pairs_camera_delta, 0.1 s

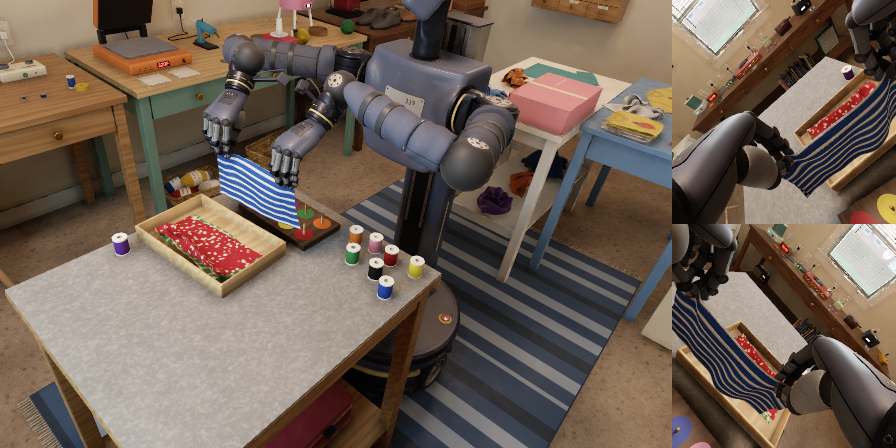R -249 -169 1108, -12 87 47, -36 40 -84, 0, tips 15 43 122, 20 57 126, 4 56 125, -12 50 122, -27 52 110. L -109 -96 1023, -18 84 51, 73 -23 65, 0, tips 16 -45 122, 21 -58 125, 4 -56 124, -13 -52 122, -27 -53 109. Base. Camera 1525, 7 -80 -59

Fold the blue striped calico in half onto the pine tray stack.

R: position x=-15 y=-12 z=+25 rotation rx=+0.1 ry=+0.1 rz=+0.0 thumb thumb_x=+2 thumb_y=+16 thumb_z=-7 index index_x=+0 index_y=-14 index_z=-6 middle middle_x=+1 middle_y=-4 middle_z=-2 ring ring_x=+0 ring_y=+0 ring_z=+0 little little_x=+0 little_y=+0 little_z=+0 | L: position x=-14 y=-11 z=+26 rotation rx=+0.0 ry=+0.1 rz=+0.0 thumb thumb_x=+2 thumb_y=-14 thumb_z=-6 index index_x=-1 index_y=+12 index_z=-4 middle middle_x=+0 middle_y=+5 middle_z=-2 ring ring_x=+0 ring_y=+0 ring_z=+0 little little_x=+0 little_y=-1 little_z=+0 | base forward=+0 left=+0 turn_left=+0.0
